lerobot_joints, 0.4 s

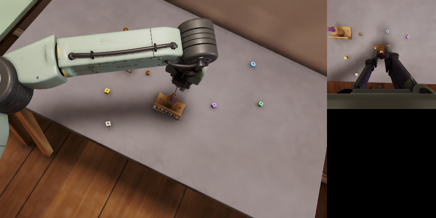R joints 7 108 84 73 -92 -93 121, 707 -441 165, 26 -10 -96, -36 -93 0, 16. Torso joints 589. Camera 310 -287 818, 42 -15 -89, 2 -98 17
{"j1.pos": 6.6, "j2.pos": 108.0, "j3.pos": 83.6, "j4.pos": 72.7, "j5.pos": -91.7, "j6.pos": -93.2, "j7.pos": 120.9, "grip.pos": 14, "t1.pos": 589.3}

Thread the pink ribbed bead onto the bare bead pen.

{"j1.pos": 5.1, "j2.pos": 104.2, "j3.pos": 86.5, "j4.pos": 77.4, "j5.pos": -89.1, "j6.pos": -89.0, "j7.pos": 118.0, "grip.pos": 10, "t1.pos": 589.2}
